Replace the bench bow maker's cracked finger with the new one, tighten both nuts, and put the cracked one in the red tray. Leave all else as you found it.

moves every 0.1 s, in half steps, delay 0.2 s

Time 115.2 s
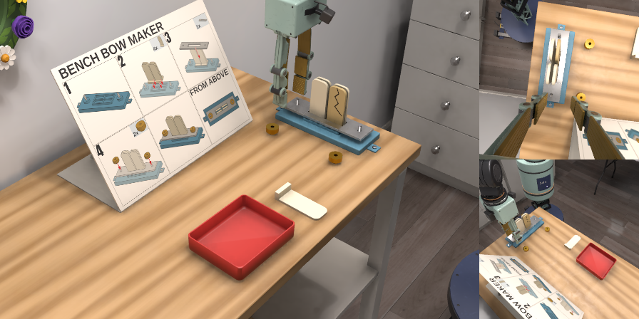C537 R533700587499600500436499423064e603522579

R571512446
R568522443
R550530457
R529532474499500498500
R511524490
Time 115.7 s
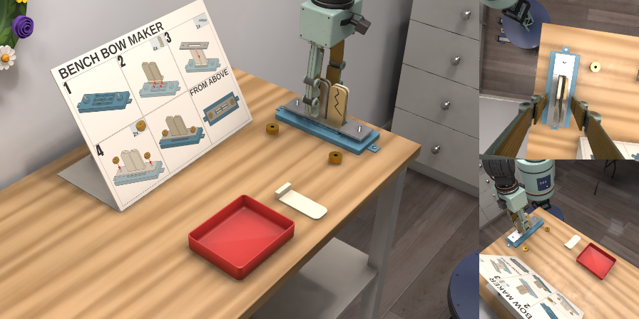C537 R550704578499600501436500423064e609517575

R502512499
hold
hold
R500500500500500500460
R500500500500500500460
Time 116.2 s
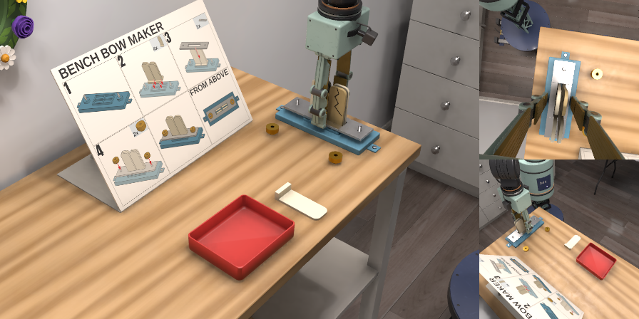C537 R552707576500600501436500423064e607518574

R500500500500500500460
R500500500500500500460
R500500500500500500490
R500500500500500500490
R500500500500500500490
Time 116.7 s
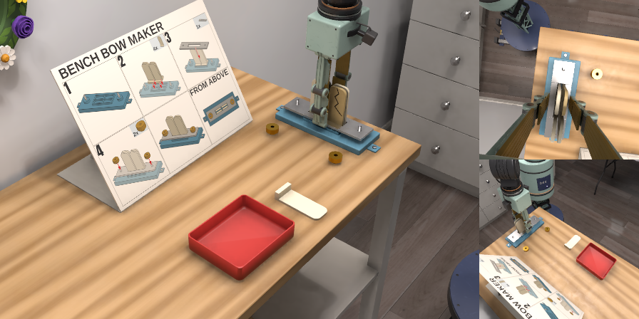C537 R552707576500600501436500423053e607518574

hold
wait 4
R500484500
R498464500
R500436500
R500418500
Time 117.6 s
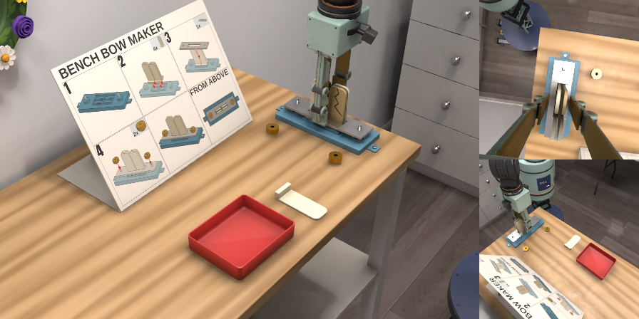C537 R552706576500600501436500423053e608518574

R500400500
R499396498
R486412482
R470436464
R447470439
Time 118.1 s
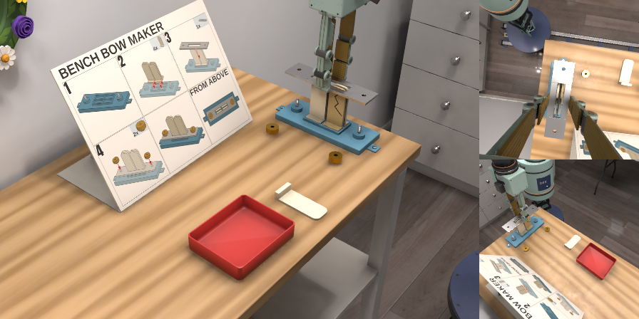C537 R552682575499600500436500423053e625506573

R433496422
R427516412
R429528414498500501500
R438550427
R452576443
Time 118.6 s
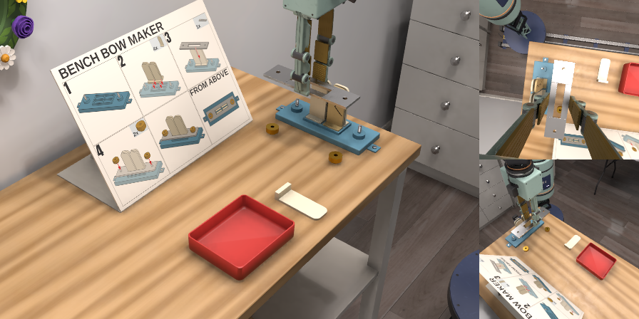C537 R537678558502600502436503423053e621509564

R472598464
R487606484
R497606495
R500596498
R502572500
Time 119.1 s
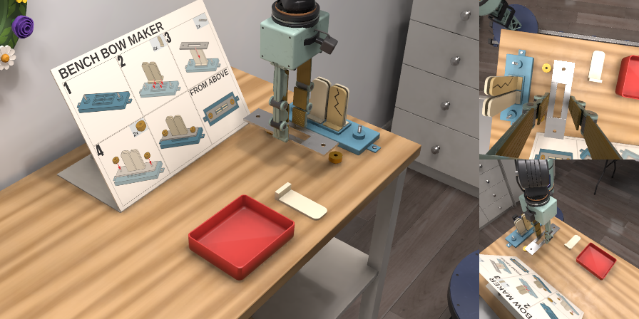C537 R528700547501600501436502423053e603523556

R501546502
R502520500
hold
hold
hold
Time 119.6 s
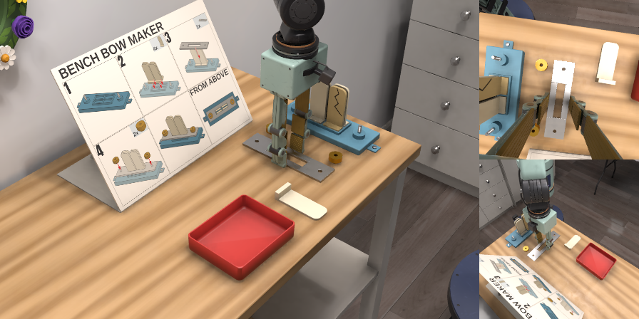C537 R528714547500600500436500423053e594531555

R500500500500500500511
R500500500
hold
hold
R502498500
R501486502501498496500
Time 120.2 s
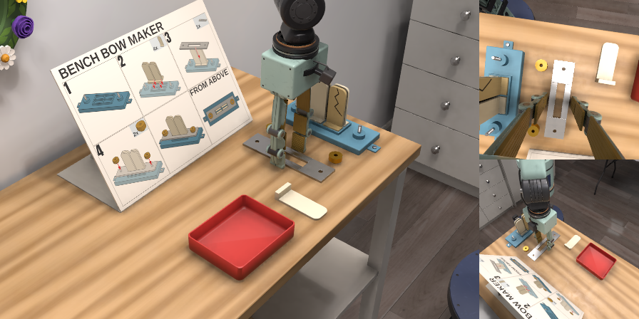C537 R528714547500600500436500423064e594531555

R503472503500494492500
R505472503501484486500
R509482504501478478500
R511490505503474472500
R510490509503474472500
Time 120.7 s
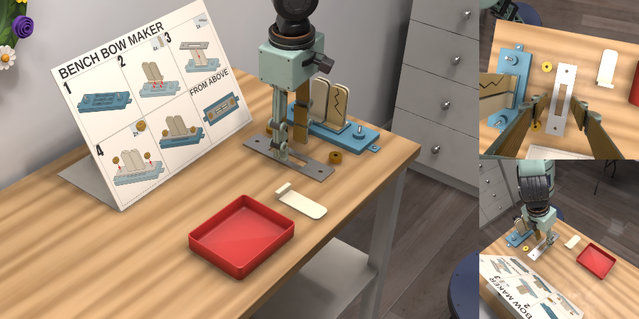C537 R530709548507600501442505418064e595530556

R511488507503472472500
R511490507503472472500
R513490507503474472500
R513490507503474472500
R511490507503472470500
